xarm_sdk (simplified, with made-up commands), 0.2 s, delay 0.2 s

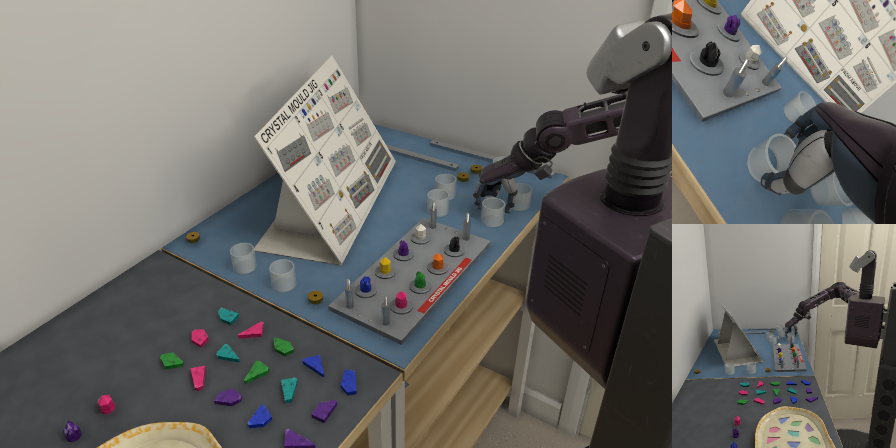R 489 -162 36, 0 0 -100, 70 72 0, 28, tips 13 11 104, 13 66 105, 5 37 57, -8 33 51, -18 33 46. Base. Camera -375 555 759, 76 -32 -57, -42 -90 -6
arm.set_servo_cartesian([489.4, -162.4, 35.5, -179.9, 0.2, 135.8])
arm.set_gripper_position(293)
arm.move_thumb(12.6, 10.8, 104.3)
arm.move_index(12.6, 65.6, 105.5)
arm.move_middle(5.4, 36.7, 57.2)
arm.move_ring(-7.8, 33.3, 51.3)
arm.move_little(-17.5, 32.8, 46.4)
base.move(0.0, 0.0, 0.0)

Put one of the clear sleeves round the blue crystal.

arm.set_servo_cartesian([486.0, -147.3, 85.0, -180.0, 0.1, 140.7])
arm.set_gripper_position(137)
arm.move_thumb(12.7, 20.5, 103.5)
arm.move_index(13.4, 56.0, 104.5)
arm.move_middle(5.4, 36.8, 53.6)
arm.move_ring(-8.8, 34.1, 48.2)
arm.move_little(-17.6, 33.9, 43.3)
